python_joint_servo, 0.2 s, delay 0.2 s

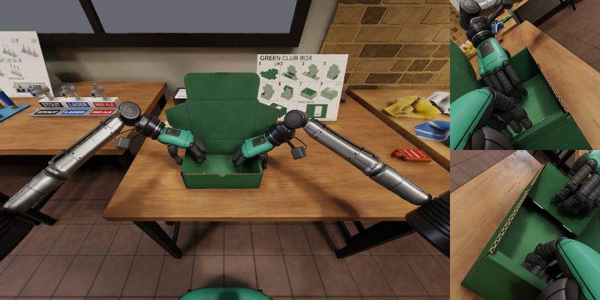R joints 65 41 -55 95 90 -74 -48, 512 -89 17, 0 0 -100, 2 100 0, 64, tips 15 7 124, 21 85 126, 4 85 125, -13 80 122, -27 82 109. L joints 59 43 -43 92 104 -78 -54, 505 109 57, -9 -22 -97, -2 97 -22, 40, tips 15 -19 124, 21 -72 125, 4 -76 125, -13 -71 122, -28 -72 109. Torso joints 173. Base. Head 0 32. Camera 181 0 438, 71 0 -70, 0 -100 0
right.servo_j([1.129, 0.716, -0.957, 1.650, 1.567, -1.292, -0.838])
right.gripper.move(0.064)
right.move_thumb(0.015, 0.007, 0.124)
right.move_index(0.021, 0.085, 0.126)
right.move_middle(0.004, 0.085, 0.125)
right.move_ring(-0.013, 0.080, 0.122)
right.move_little(-0.027, 0.082, 0.109)
left.servo_j([1.029, 0.755, -0.755, 1.605, 1.807, -1.363, -0.951])
left.gripper.move(0.040)
left.move_thumb(0.015, -0.019, 0.124)
left.move_index(0.021, -0.072, 0.125)
left.move_middle(0.004, -0.076, 0.125)
left.move_ring(-0.013, -0.071, 0.122)
left.move_little(-0.028, -0.072, 0.109)
torso.move(0.173)
base.move(0.000, 0.000, 0.000)
head.move(-0.001, 0.564)

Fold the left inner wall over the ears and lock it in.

right.servo_j([1.131, 0.707, -0.977, 1.639, 1.541, -1.299, -0.832])
right.gripper.move(0.062)
right.move_index(0.021, 0.084, 0.125)
right.move_middle(0.004, 0.084, 0.125)
left.servo_j([1.027, 0.750, -0.773, 1.582, 1.788, -1.376, -0.954])
left.gripper.move(0.014)
left.move_thumb(0.016, -0.030, 0.123)
left.move_index(0.021, -0.068, 0.124)
left.move_middle(0.004, -0.070, 0.124)
left.move_ring(-0.013, -0.069, 0.121)
left.move_little(-0.027, -0.069, 0.109)
